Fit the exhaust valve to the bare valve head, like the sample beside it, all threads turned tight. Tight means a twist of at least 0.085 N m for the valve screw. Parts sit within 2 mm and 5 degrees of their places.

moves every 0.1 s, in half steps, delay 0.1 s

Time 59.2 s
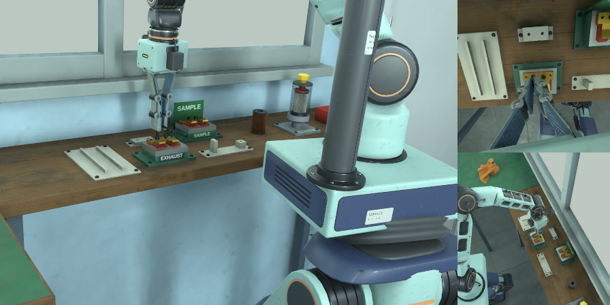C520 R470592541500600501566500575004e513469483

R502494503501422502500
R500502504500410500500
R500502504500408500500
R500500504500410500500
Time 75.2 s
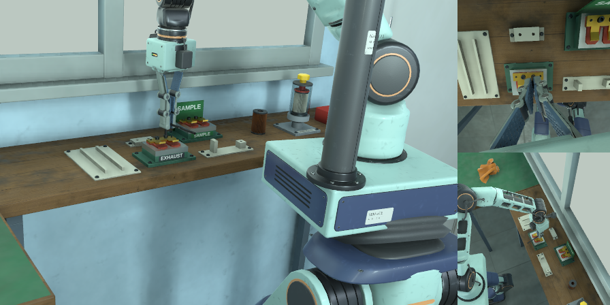C520 R475592544500600501566500575004e510471481

R500494500499492498500
R501486502499478498500
R501488502500438500500
R502496503498402501500
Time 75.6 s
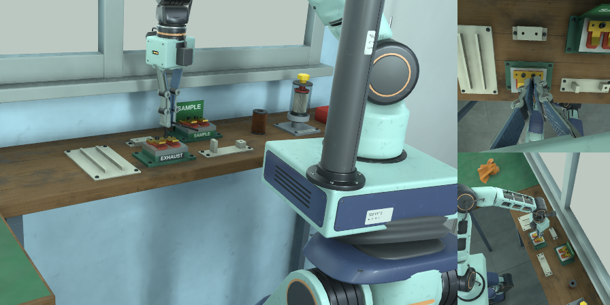C520 R475590544500600500548500588004e512469483

R501500506500384500500
R500500507500382500500
R500500504500382500500
R498500504500382500500
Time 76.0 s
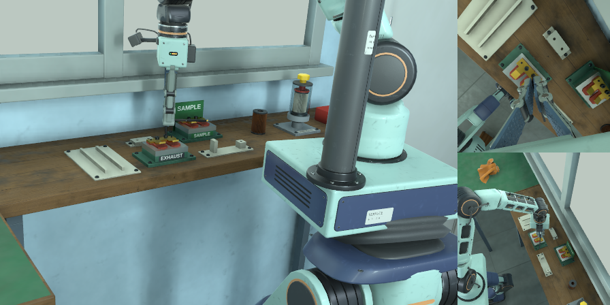C520 R475590545500600500462500593004e518466490

R498498504500382500500
R498498504500382500500e513496522
R497500502500382500500
R496502500502382499500
